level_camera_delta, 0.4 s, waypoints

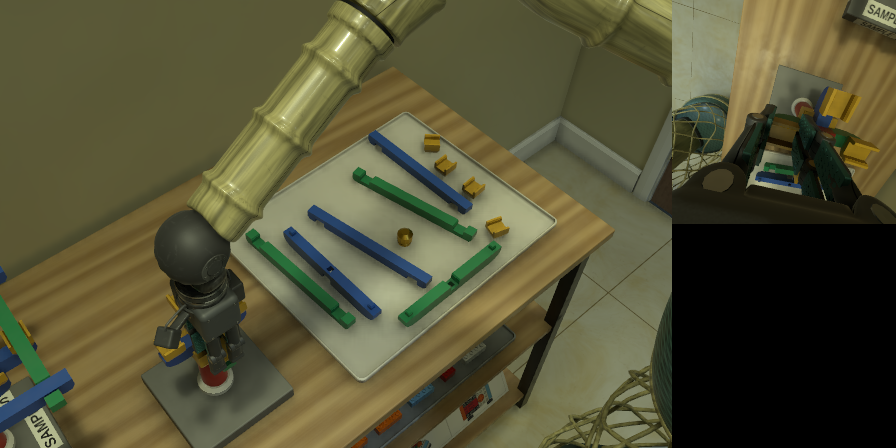R -168 927 535, 0 100 1, -63 -1 78, 31. Base. Camera 1147, 0 78 63, 100 0 0

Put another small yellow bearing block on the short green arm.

R499510500500498500490
